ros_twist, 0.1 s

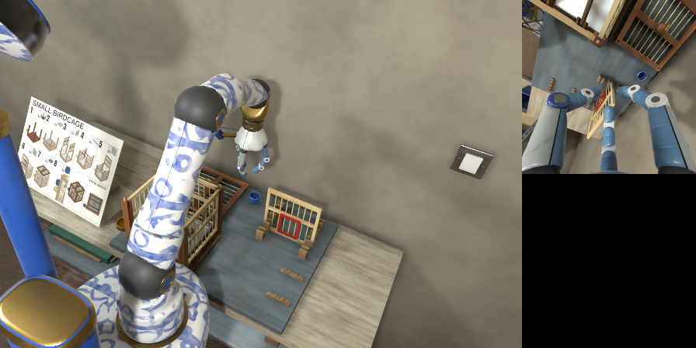R 549 20 284, -1 1 -100, 100 -1 -1, 30, tips 0 -23 147, 20 11 146, -20 11 147. Base. Camera -366 -392 1107, 71 29 -64, 44 -89 9

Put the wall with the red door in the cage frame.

twist: {linear: {x: 0.067, y: -0.220, z: -0.051}, angular: {x: 0.00, y: 0.00, z: 0.00}}
gripper: {position: 0.030}
thumb: {thumb_x: 0.000, thumb_y: 0.000, thumb_z: 0.000}
index: {index_x: 0.000, index_y: 0.000, index_z: 0.000}
middle: {middle_x: 0.000, middle_y: 0.000, middle_z: 0.000}
cmd_vel: {linear: {x: 0.000, y: 0.000}, angular: {z: 0.00}}
